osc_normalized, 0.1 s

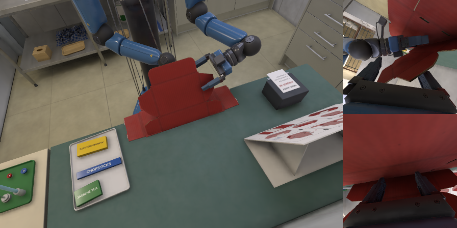R 486 16 841, 83 -1 -55, 1 100 0, 80. L 435 109 955, 0 -93 -36, 96 9 -25, 94. Base. Camera 931 -118 1514, -55 10 -83, 32 94 -10

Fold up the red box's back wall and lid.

[0.000, 0.000, 0.000, 0.000, 0.000, 0.000, -0.70, 0.135, -0.006, 0.041, 0.002, 0.121, 0.048, -0.73, 0.000, 0.000, 0.000]
